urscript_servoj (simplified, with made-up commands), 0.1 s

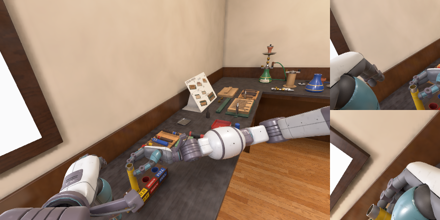R joints 66 38 -60 105 14 -9 126, 739 80 155, 6 100 -7, 100 -6 -1, 21, tips 22 37 153, 33 79 155, 9 78 154. L joints 54 70 -23 130 63 -45 34, 646 228 265, 27 -37 -89, -86 32 -40, 119, tips 22 14 152, 30 -130 154, 6 -130 154. Torso joints 441. Base. Camera 327 346 592, 59 -70 -40, -79 -61 -10
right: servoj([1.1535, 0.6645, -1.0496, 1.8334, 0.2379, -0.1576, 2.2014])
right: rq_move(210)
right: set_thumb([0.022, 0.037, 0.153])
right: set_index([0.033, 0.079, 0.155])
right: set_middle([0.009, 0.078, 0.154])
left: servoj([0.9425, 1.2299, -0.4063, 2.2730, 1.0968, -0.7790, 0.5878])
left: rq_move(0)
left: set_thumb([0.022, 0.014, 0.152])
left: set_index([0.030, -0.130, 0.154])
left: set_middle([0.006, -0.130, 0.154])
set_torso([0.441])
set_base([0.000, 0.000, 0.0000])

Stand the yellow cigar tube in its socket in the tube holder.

right: servoj([1.1329, 0.6504, -1.0384, 1.8090, 0.2270, -0.1321, 2.1904])
right: rq_move(241)
right: set_thumb([0.022, 0.048, 0.150])
right: set_index([0.033, 0.074, 0.153])
right: set_middle([0.009, 0.074, 0.153])
set_base([0.000, 0.000, 0.0002])
